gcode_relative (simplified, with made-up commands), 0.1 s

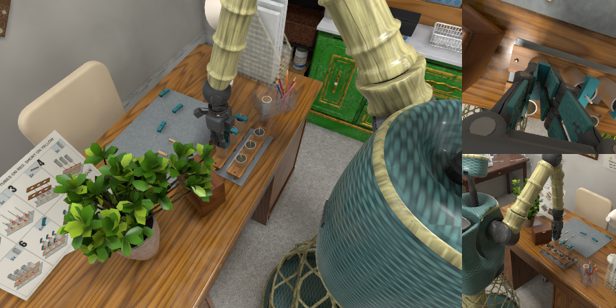R 560 -271 136, 0 -1 -100, -20 -98 1, 15. Base. Camera 296 335 942, 21 -56 -80, -95 -32 -3

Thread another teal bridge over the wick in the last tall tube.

G91 G1 X0.0 Y0.0 Z0.0 A0.0 B0.0 C0.0 S30.8
